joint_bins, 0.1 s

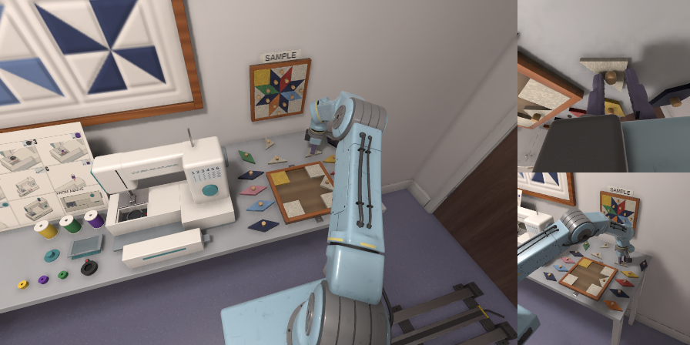R joints 30 66 16 62 -36 64 -90, 676 -255 27, 0 0 -100, 87 -49 0, 27. Torso joints 491. Camera 16 164 717, 65 -18 -74, -27 -96 0

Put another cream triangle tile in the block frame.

128 128 128 128 128 128 128 34 128
